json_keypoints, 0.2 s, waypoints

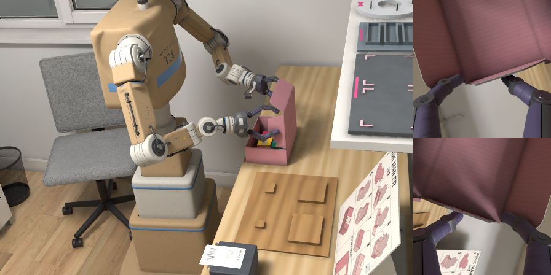R 474 -177 178, 96 28 -9, 1 29 96, 55, tips 0 -36 146, 0 36 146. L 502 31 180, 85 -52 -8, 8 27 -96, 55, tips 0 36 147, 0 -35 147. Base. Camera 605 -1792 1140, -19 83 -53, 98 16 -11
{"right": {"points": [359.5, -210.2, 188.7, 474.0, -187.7, 141.9, 474.4, -165.7, 214.0], "thumb": [0.0, -36.1, 145.8], "index": [0.0, 35.9, 146.5]}, "left": {"points": [399.6, 93.7, 189.5, 504.4, 41.3, 144.0, 498.8, 21.1, 216.0], "thumb": [0.0, 36.5, 146.6], "index": [0.0, -35.1, 147.1]}, "base": [0.0, 0.0, 0.000]}

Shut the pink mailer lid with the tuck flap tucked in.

{"right": {"points": [364.0, -230.7, 183.8, 474.3, -187.5, 142.4, 477.7, -188.3, 215.7], "thumb": [0.0, -34.3, 146.5], "index": [0.0, 35.7, 146.5]}, "left": {"points": [408.5, 111.5, 186.7, 503.4, 40.6, 145.5, 507.5, 41.4, 218.5], "thumb": [0.0, 35.3, 146.6], "index": [0.0, -35.2, 147.2]}, "base": [0.0, 0.1, 0.000]}
